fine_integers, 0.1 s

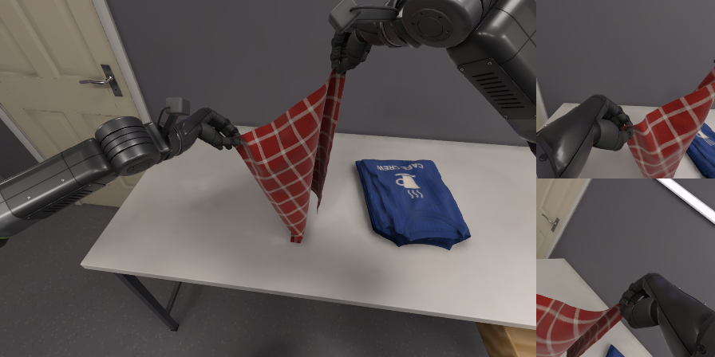R 535 -163 1309, 41 5 -91, 90 16 42, 0, tips 16 48 121, 21 58 125, 4 56 124, -12 53 122, -28 55 109. L 523 46 1162, 20 -73 -66, -97 -6 -23, 0, tips 16 -43 123, 21 -54 125, 4 -49 125, -12 -47 122, -28 -49 110. Base. Head -3 45. Camera 74 -4 1486, 71 -4 -71, -5 -100 0
53470,-16254,130900,18170,21466,4447,0,1573,4754,12077,2053,5807,12474,382,5577,12386,-1221,5340,12151,-2763,5532,10940,52343,4595,116191,17614,-18425,10193,0,1645,-4315,12262,2101,-5426,12487,406,-4857,12504,-1228,-4744,12191,-2755,-4946,10954,0,0,0,-513,7805

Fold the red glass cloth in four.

54553,-16396,130074,19281,20576,4375,0,1686,5406,11834,2045,5015,12148,402,5443,12297,-1221,5334,12153,-2757,5528,10941,54697,6456,117935,18118,-20156,9278,0,1746,-5612,11763,2032,-4604,12163,475,-4453,12265,-1228,-4738,12191,-2752,-4941,10954,4,4,-1,-511,7811
